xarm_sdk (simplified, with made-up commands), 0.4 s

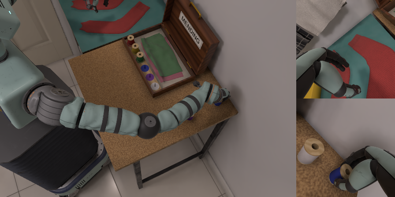R 621 -545 33, 1 0 -100, 94 -34 1, 25, tips 13 22 104, 18 59 105, 3 60 105. L 569 163 122, 1 0 -100, -100 0 -1, 44, tips 13 -11 104, 17 -68 105, 3 -68 105. Base. Camera 8 -716 1189, 31 31 -90, 70 -71 0
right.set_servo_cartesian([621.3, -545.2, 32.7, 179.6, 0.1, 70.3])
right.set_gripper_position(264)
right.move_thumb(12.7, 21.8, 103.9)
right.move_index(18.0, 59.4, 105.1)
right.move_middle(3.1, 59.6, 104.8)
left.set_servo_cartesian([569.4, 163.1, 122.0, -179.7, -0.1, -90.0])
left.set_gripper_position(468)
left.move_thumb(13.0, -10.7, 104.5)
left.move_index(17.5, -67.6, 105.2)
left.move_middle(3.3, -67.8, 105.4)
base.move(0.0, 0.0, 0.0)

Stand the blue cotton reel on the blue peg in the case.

right.set_servo_cartesian([621.3, -544.8, 42.4, 179.6, 0.0, 70.3])
right.set_gripper_position(110)
right.move_thumb(13.7, 30.7, 101.8)
right.move_index(17.5, 50.9, 103.0)
right.move_middle(3.2, 56.8, 104.0)
left.set_servo_cartesian([569.5, 163.0, 122.0, -179.6, -0.1, -90.0])
left.move_thumb(13.1, -10.5, 104.5)
left.move_index(17.4, -67.8, 105.2)
left.move_middle(3.4, -67.9, 105.3)
base.move(0.1, 0.0, 0.0)
